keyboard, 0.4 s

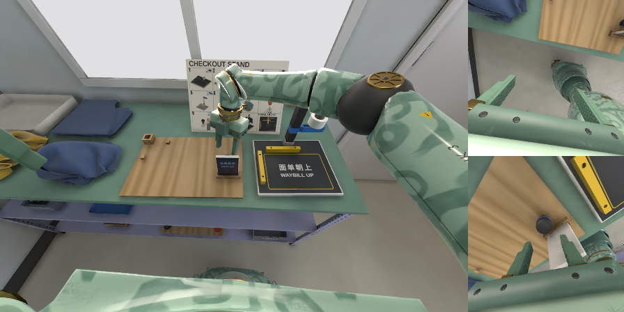R -26 410 351, -11 98 -19, 85 -1 -52, 52. L -353 183 137, 0 100 0, 100 0 -7, 110. Base. Head 4 52. Camera 529, 0 79 61, 100 0 0

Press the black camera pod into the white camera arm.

R> f21
